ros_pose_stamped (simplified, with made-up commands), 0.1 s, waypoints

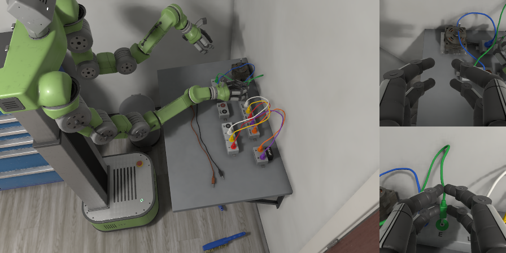R 774 63 87, 98 13 -18, 14 -99 6, 0, tips 19 -5 148, 18 9 148, -18 12 146, -18 -10 146. L 634 273 194, 61 0 -79, 0 -100 0, 24, tips 18 20 147, 18 -20 147, -18 -20 147, -18 20 147. Base. Camera 440 -899 1246, 3 56 -82, 99 -14 -6
right_pose: {position: {x: 0.7739, y: 0.0628, z: 0.0867}, orientation: {x: -0.763, y: -0.073, z: -0.642, w: 0.022}}
right_gripper: {position: 0.0000}
right_thumb: {thumb_x: 0.0186, thumb_y: -0.0046, thumb_z: 0.1476}
right_index: {index_x: 0.0184, index_y: 0.0094, index_z: 0.1477}
right_middle: {middle_x: -0.0184, middle_y: 0.0115, middle_z: 0.1458}
right_ring: {ring_x: -0.0184, ring_y: -0.0105, ring_z: 0.1457}
left_pose: {position: {x: 0.6335, y: 0.2726, z: 0.1943}, orientation: {x: 0.946, y: 0.000, z: 0.325, w: 0.001}}
left_gripper: {position: 0.0244}
left_thumb: {thumb_x: 0.0180, thumb_y: 0.0204, thumb_z: 0.1466}
left_index: {index_x: 0.0184, index_y: -0.0200, index_z: 0.1468}
left_middle: {middle_x: -0.0184, middle_y: -0.0198, middle_z: 0.1467}
left_ring: {ring_x: -0.0184, ring_y: 0.0200, ring_z: 0.1466}
base: {forward: 0.0000, left: 0.0000, turn_left: 0.000}

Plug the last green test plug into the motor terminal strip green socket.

right_pose: {position: {x: 0.7736, y: 0.0628, z: 0.0827}, orientation: {x: -0.763, y: -0.073, z: -0.641, w: 0.022}}
right_thumb: {thumb_x: 0.0182, thumb_y: 0.0220, thumb_z: 0.1308}
right_index: {index_x: 0.0184, index_y: -0.0270, index_z: 0.1238}
right_middle: {middle_x: -0.0184, middle_y: -0.0209, middle_z: 0.1266}
right_ring: {ring_x: -0.0184, ring_y: 0.0211, ring_z: 0.1266}
left_pose: {position: {x: 0.6337, y: 0.2723, z: 0.1943}, orientation: {x: 0.945, y: -0.001, z: 0.328, w: 0.001}}
left_gripper: {position: 0.0249}
left_thumb: {thumb_x: 0.0180, thumb_y: 0.0205, thumb_z: 0.1465}
left_index: {index_x: 0.0184, index_y: -0.0205, index_z: 0.1469}
left_middle: {middle_x: -0.0184, middle_y: -0.0199, middle_z: 0.1466}
left_ring: {ring_x: -0.0184, ring_y: 0.0201, ring_z: 0.1466}
base: {forward: -0.0002, left: 0.0001, turn_left: 0.000}
